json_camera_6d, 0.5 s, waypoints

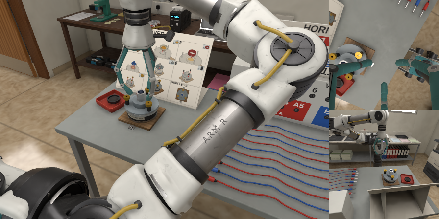R -67 -56 650, 0 78 62, -48 54 -69, 60, tips 0 -36 200, 31 18 199, -31 18 200. Base. Camera 1385, 0 -79 -61
{"arm": {"position": [-0.067, -0.056, 0.650], "rotation": [0.878, 0.299, -0.374, -0.479, 0.544, -0.689], "gripper": 0.060, "thumb": [0.000, -0.036, 0.200], "index": [0.031, 0.018, 0.199], "middle": [-0.031, 0.018, 0.200]}, "base": [0.000, 0.000, 0.000]}

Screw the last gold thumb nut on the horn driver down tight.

{"arm": {"position": [-0.068, -0.047, 0.637], "rotation": [0.878, 0.296, -0.377, -0.479, 0.536, -0.695], "gripper": 0.060, "thumb": [0.000, -0.036, 0.200], "index": [0.031, 0.018, 0.199], "middle": [-0.031, 0.018, 0.200]}, "base": [0.000, 0.000, 0.000]}
